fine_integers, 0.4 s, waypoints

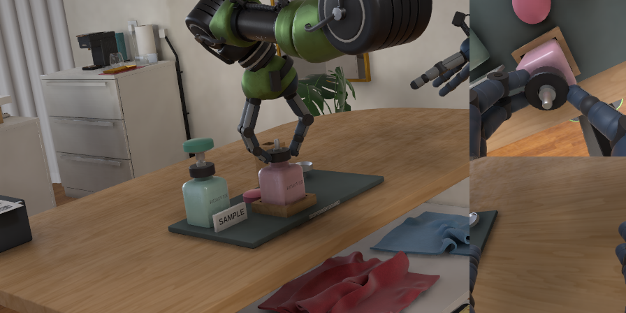R 546 -294 132, 72 42 -55, 35 -91 -24, 126, tips 0 -75 146, 12 74 147, -12 74 147. L 513 131 111, 0 0 -100, -42 -91 -1, 32, tips 0 25 145, 12 -25 146, -12 -23 146. Base. Camera -446 903 407, 79 -56 -23, -60 -79 -14
54583,-29395,13193,-24544,-3008,-12262,12610,0,-7484,14559,1151,7362,14674,-1152,7362,14674,51330,13112,11084,-30629,6746,-18,3220,0,2539,14456,1152,-2472,14637,-1151,-2309,14617,0,0,0

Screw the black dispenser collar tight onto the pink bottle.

54545,-29399,13215,-24555,-3014,-12255,12610,0,-7483,14560,1151,7360,14675,-1152,7360,14675,51337,13064,11212,-30360,8015,29,1757,0,1677,14236,1152,-1707,14470,-1152,-1685,14469,14,9,0
